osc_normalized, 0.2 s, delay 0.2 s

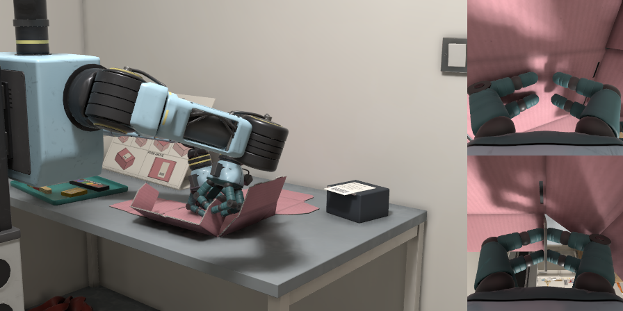R 408 -135 48, -41 -2 -91, 6 -100 0, 0, tips 19 -6 108, 19 6 108, -19 6 108, -19 -6 108. L 521 -25 1, 3 -33 -94, 5 -94 33, 18, tips 19 17 109, 19 -17 109, -19 -17 109, -19 17 109. Base. Camera -595 -1122 485, 72 67 -20, 68 -73 0

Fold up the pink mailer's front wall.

[0.028, 0.002, 0.001, -0.002, 0.120, 0.002, 1.00, 0.000, -0.033, 0.031, 0.000, 0.052, 0.056, 0.000, 0.049, 0.054, 0.000, -0.051, 0.052, 0.000, 0.000, 0.000, 0.000, 0.000, 0.000, 0.53, 0.000, 0.000, 0.000, 0.000, 0.000, 0.000, 0.000, 0.000, 0.000, 0.000, 0.000, 0.000, 0.000, 0.000, 0.000]
